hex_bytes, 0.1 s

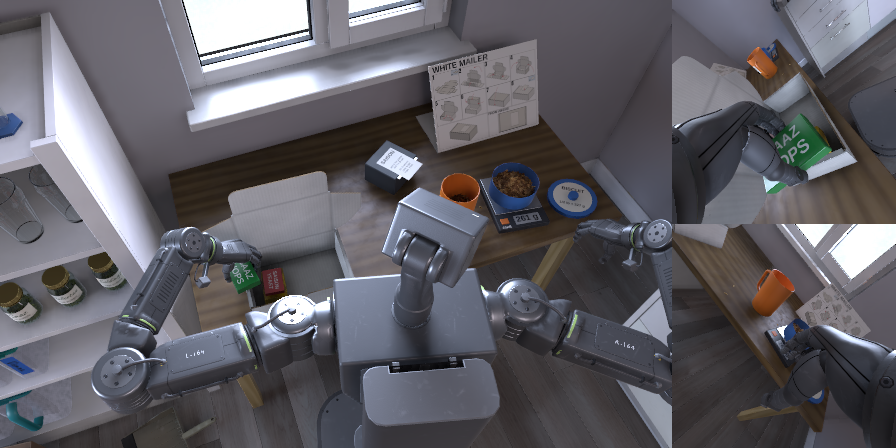R 573 1093 678, -5 100 7, -59 -9 80, 61, tips 12 2 105, 18 75 105, 3 76 105, -11 76 102, -23 75 92. L -255 1086 625, 1 100 1, -90 1 -44, 54, tips 13 -2 105, 18 -68 105, 3 -68 105, -11 -68 102, -23 -64 91. Base. Camera 1261, -3 82 57, 100 3 0

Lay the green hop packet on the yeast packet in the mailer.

8008008008008008003F38008008008008008008008008008008008008008008007CF76F8A27FB808869846800800800800800800800800800800800800800800800800800800
